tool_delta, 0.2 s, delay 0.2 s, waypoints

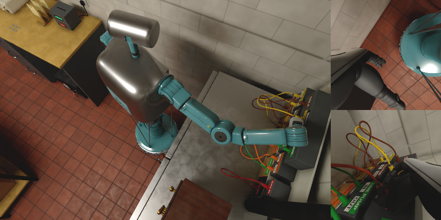R 564 934 264, 36 92 -17, 43 0 90, 6, tips 24 32 106, 19 62 108, 7 45 63. L -290 1624 833, -50 66 -56, -34 -75 -57, 96, tips 15 12 123, 21 -106 124, 4 -106 125. Base. Camera 2282, -4 92 39, 100 5 0

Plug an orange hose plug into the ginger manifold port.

R509500474500499501508t494494500i499506500m500499511 L500500499m500500500 B500500500
